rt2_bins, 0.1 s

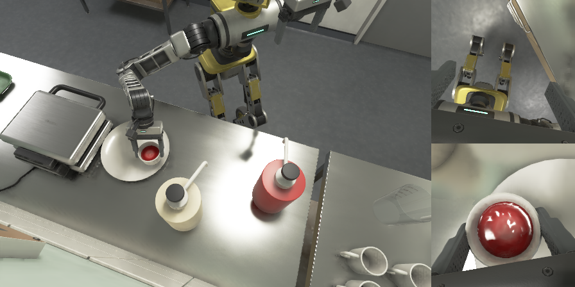R 345 -542 944, 46 -20 -87, -41 -91 -1, 76. L 340 -34 1277, 0 0 -100, 0 -100 0, 110. Camera 761 -501 1758, -39 21 -90, 44 90 2

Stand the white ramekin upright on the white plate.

0 116 120 127 128 128 125 97 128 128 128 128 128 128 0
